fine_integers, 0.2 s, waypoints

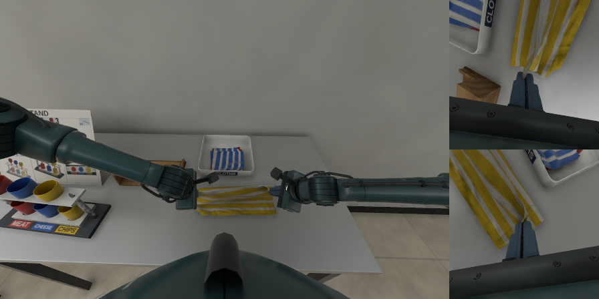R 440 -169 79, 51 29 -81, 85 -31 42, 2. L 430 101 81, 42 -8 -90, -91 -6 -42, 2. Base. Head 0 43. Camera 112 0 583, 73 0 -68, 0 -100 0
43979,-16874,7865,22924,17932,9250,156,43024,10053,8131,-20613,19711,-5409,175,0,0,0,-9,7502

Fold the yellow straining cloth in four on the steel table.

42783,-17094,6660,22605,18354,9388,0,41795,9940,6918,-20463,19456,-5538,0,4,-10,0,-6,7502
